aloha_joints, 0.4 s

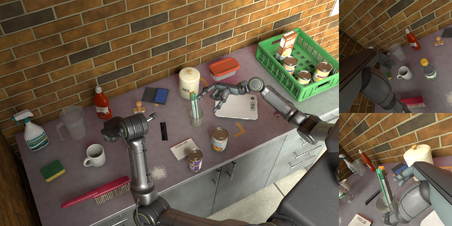R joints 24 26 80 74 -55 19, 738 -255 119, 7 86 -50, 100 -8 0, 88, tips 18 6 149, 28 115 151, 7 109 149, -12 48 77, -25 47 70. L joints 53 23 103 21 -116 19, 729 266 348, 0 0 -100, -100 0 0, 114, tips 18 13 147, 28 -124 149, 8 -124 149, -12 -48 79, -25 -46 71. Torso joints 892. Camera 52 666 1492, 45 -43 -79, -70 -72 -1
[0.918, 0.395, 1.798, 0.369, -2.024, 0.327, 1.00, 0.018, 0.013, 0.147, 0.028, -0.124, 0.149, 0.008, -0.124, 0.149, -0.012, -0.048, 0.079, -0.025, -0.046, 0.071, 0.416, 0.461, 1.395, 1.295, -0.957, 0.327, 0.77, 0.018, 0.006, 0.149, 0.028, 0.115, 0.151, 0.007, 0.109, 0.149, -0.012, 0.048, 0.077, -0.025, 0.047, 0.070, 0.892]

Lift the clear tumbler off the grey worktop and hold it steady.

[0.918, 0.395, 1.798, 0.369, -2.024, 0.327, 1.00, 0.018, 0.013, 0.147, 0.028, -0.124, 0.148, 0.007, -0.124, 0.149, -0.012, -0.048, 0.079, -0.026, -0.046, 0.072, 0.415, 0.460, 1.397, 1.295, -0.958, 0.328, 0.87, 0.018, -0.002, 0.148, 0.028, 0.116, 0.149, 0.007, 0.114, 0.149, -0.012, 0.048, 0.078, -0.025, 0.047, 0.071, 0.892]
